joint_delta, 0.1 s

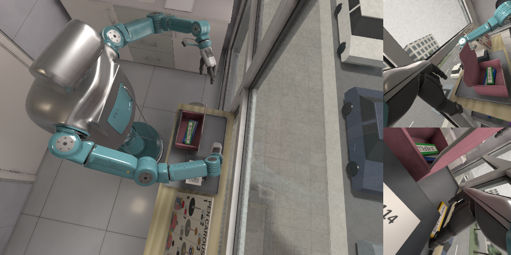R joints 68 8 -48 38 79 -65 -86, 639 -83 34, 28 1 -96, -3 100 0, 71, tips 15 -12 123, 16 106 124, 6 43 74. L joints 50 59 -28 102 99 -64 -17, 504 248 229, 5 -36 -93, -66 68 -30, 53, tips 15 0 124, 15 -93 126, 6 -43 74. Torso joints 332. Base. Camera 513 -334 1082, -4 33 -94, 98 18 3

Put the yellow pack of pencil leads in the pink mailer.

R498487505465505509468499t500500500i500500500m500500500 L500500500500500500500501t500500500i500500500m500500500 B500500500
